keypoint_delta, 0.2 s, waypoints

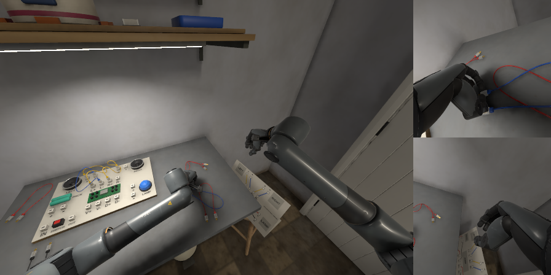R 188 388 450, -16 98 13, 0 -13 99, 23, tips 17 27 123, 25 66 125, 6 66 124, -13 40 66. L -76 610 415, 0 100 1, -18 1 -98, 1, tips 17 -33 108, 25 -56 109, 6 -44 66, -13 -41 59. Base. Head 0 36. Camera 1472, 0 59 81, 100 0 0

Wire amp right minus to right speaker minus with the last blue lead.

R500500501500501495500500504t500497500i500503500m500503500r500500500 L500500500501500505499500496t501496499i500504498m500500499r500500500 B500500500
